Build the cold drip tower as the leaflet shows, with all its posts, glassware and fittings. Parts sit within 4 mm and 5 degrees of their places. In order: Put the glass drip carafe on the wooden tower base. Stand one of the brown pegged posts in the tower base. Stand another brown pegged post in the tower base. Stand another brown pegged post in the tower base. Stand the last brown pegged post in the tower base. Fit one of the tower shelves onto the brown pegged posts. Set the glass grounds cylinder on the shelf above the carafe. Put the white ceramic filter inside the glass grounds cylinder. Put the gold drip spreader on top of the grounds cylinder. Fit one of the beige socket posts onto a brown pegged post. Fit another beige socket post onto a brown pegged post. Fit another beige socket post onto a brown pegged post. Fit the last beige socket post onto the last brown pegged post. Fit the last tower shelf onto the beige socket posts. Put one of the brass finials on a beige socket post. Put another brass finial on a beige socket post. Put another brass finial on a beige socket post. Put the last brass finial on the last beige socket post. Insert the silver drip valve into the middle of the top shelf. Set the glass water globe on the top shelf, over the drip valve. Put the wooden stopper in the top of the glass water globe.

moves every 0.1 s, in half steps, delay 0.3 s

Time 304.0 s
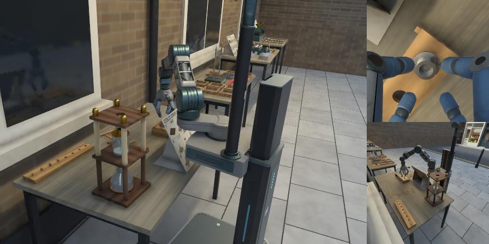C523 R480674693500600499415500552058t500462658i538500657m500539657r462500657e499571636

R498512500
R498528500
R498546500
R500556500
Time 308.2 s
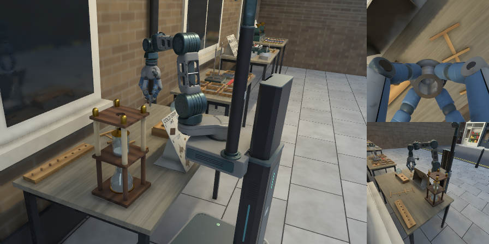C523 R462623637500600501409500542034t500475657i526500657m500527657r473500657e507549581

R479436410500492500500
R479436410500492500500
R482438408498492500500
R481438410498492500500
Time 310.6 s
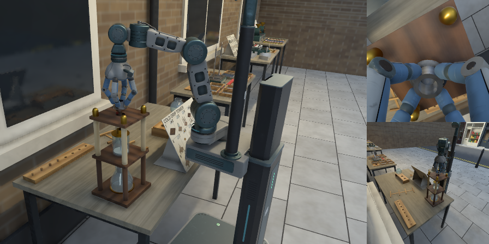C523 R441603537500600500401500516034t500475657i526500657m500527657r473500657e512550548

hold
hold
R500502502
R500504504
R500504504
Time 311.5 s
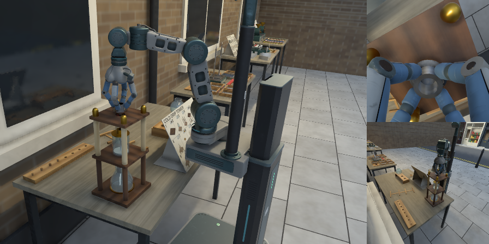C523 R441605537500600500401500516034t500475657i526500657m500527657r473500657e512550547

R502510500e501498510
R502510500e501498512
R500510502e499498506
R500510500
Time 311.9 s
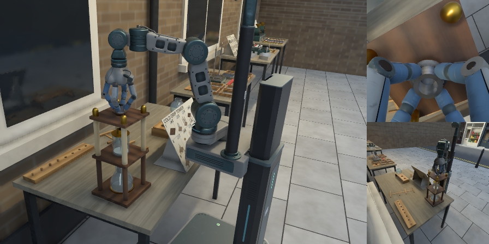C523 R441607537500600500401500516034t500475657i526500657m500527657r473500657e512550548

R500508500
R500504502
hold
hold
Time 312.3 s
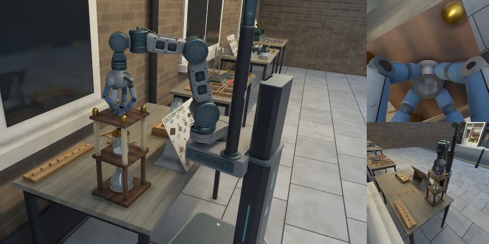C523 R441609537500600500401500516034t500475657i526500657m500527657r473500657e512550549

R500502500t500507498i489499495m500489495r512499495
Rt500502500i496500499m500496499r504500499
Rt500499500i501500500m500501500r499500500
Rt500497500i503500500m500503500r497500500
Rt500495500i505500500m500505500r495500500
Rt500491500i508500500m500509500r492500500
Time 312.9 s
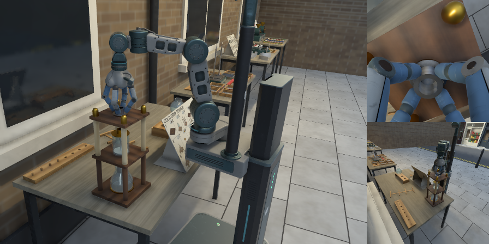C523 R441609537500600500401500516036t500474658i527500657m500528657r472500657e512550549

Rt500493500m500505500r494500500
Ri504500500r497500500
hold
hold
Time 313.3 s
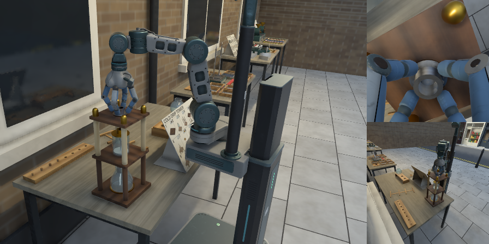C523 R441610537500600500401500516052t500465658i534500657m500536657r465500657e512550549

R500482500t500494500i506500500m500506500r494500500
R500462502t500482500i518500500m500518500r482500500
R503440512t500472500i528500500m500528500r471500500e493498517
R508426525t500469500i532500500m500532500r467500500e492496525
R514430553m500523500
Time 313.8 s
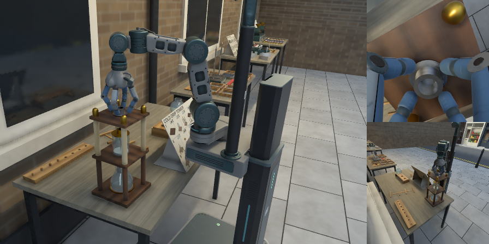C523 R441607537500600500401500516060t500460658i539500658m500539657r462500658e512550549

R522444578i513500499
R526462597
R527476605
R529490609
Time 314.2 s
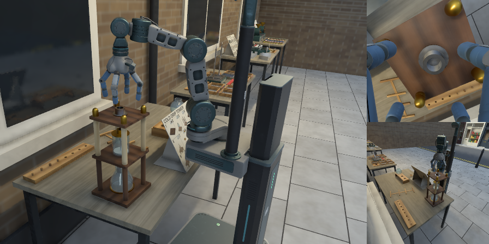C523 R443594545499600500401499516126t500427658i571500658m500571658r428500658e513549555

R531498611
R531506611
R529510611502502498500
R527516609e505500514
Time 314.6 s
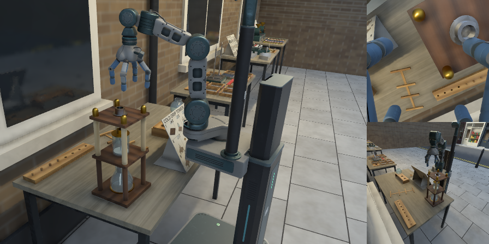C523 R449589566499600499401499516129t500426658i574500657m500574658r426500658e518548562

R527520609
R529522609
R529524611
R527526609
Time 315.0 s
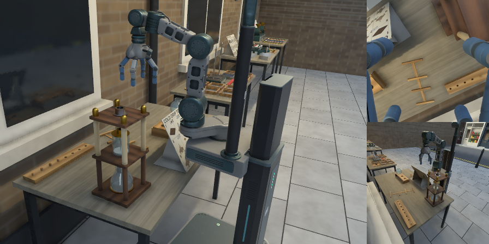C523 R455592589500600499401500517129t500426658i574500657m500574658r426500658e520548566

R527528607
R527530607
R527532607
R527534605500502500500
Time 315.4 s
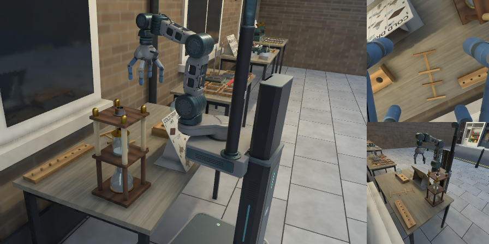C523 R461597612500600500401500517129t500426658i574500657m500574658r426500658e518548572

R527532605
R527532607
R527534607
R525534604
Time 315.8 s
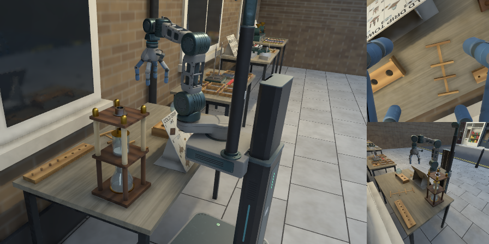C523 R467604634500600500401501517129t500426658i574500657m500574658r426500658e513548582

R526534602502502500500
R528536603
R528538603
R528538601
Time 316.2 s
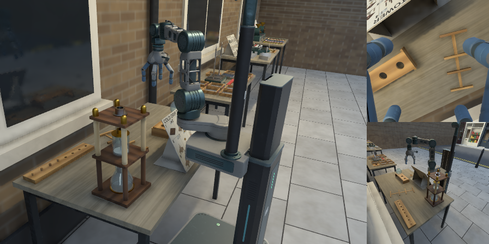C523 R472611656500600499402500517129t500426658i574500657m500574658r426500658e509548597

R528538601
R528540601
R530542601502502500500
R530544599
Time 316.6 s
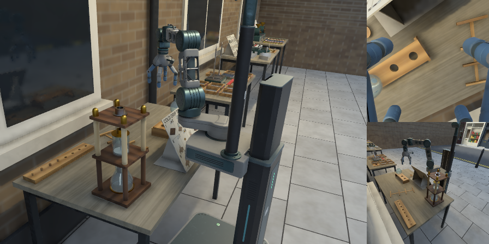C523 R478619677500600499402500518129t500426658i574500657m500574658r426500658e508551615

R530546597
R532548595
R534550595
R534552595
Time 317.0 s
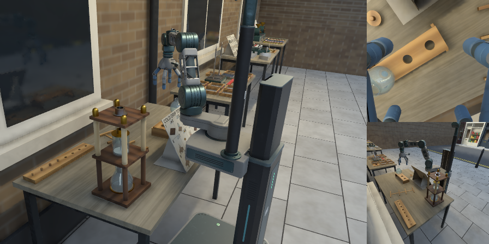C523 R485628698500600499402501519129t500426658i574500657m500574658r426500658e508556633

R532552595e511554583
R532552593502502500500
R533552591
R533550591
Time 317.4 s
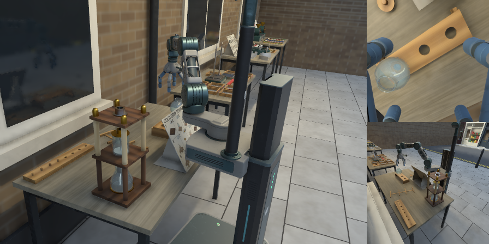C523 R492638718500600499402501519129t500426658i574500657m500574658r426500658e510566652

R531548585
R523538566
R514524545
R504510522
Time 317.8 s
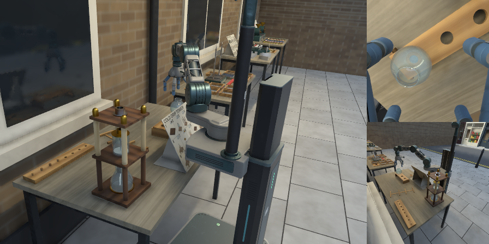C523 R499649737501600499402501520129t500426658i574500657m500574658r426500658e515580670

hold
hold
hold
hold
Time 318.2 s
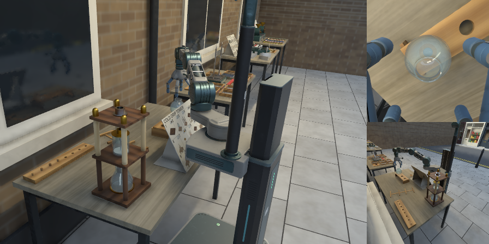C523 R502654746500600499402501519129t500426658i574500657m500574658r426500658e518586675

R500510500
R500524500
R500542500
R498556500
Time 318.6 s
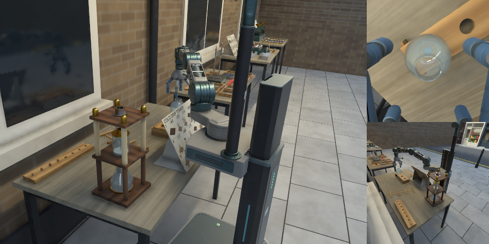C523 R502654746500600500402500520129t500426658i574500657m500574658r426500658e517586675

R498572500
R500582500
R502578500
R500566500
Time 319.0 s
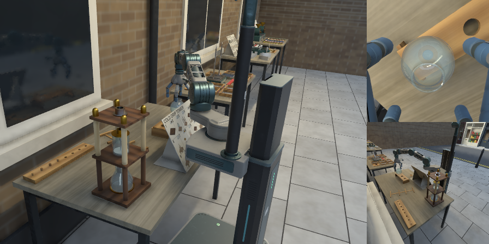C523 R502666746500600500402500519129t500426658i574500657m500574658r426500658e517589676

R500548500e496524504
R500532500e496518500
R500514500
hold
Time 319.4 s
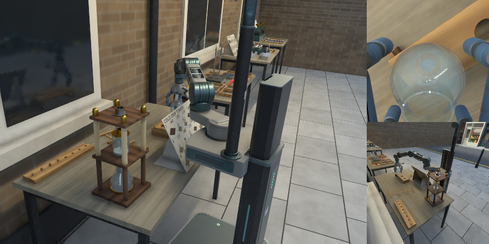C523 R502680746500600499402500520129t500426658i574500657m500574658r426500658e516595678

hold
Rt500505500i493500500m500495500r505500500
Rt500511500i487500500m500489500r511500500
Rt500511500i487500500m500489500r511500500
Rt500511500i488500500m500489500r511500500
